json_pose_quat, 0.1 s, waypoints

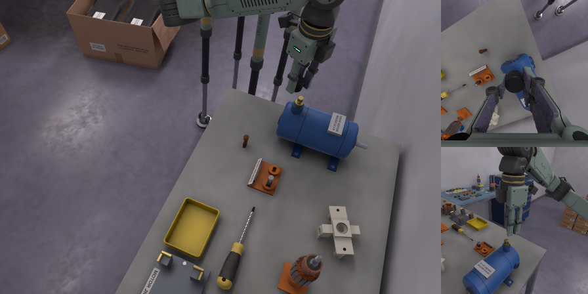R 446 469 204, 0 0 -100, -99 13 0, 28. Camera 985 681 768, -42 -33 -84, -66 75 4
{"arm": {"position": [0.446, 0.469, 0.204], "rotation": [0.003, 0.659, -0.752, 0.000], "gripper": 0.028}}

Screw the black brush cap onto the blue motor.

{"arm": {"position": [0.441, 0.487, 0.176], "rotation": [0.001, 0.690, -0.724, -0.002], "gripper": 0.001}}
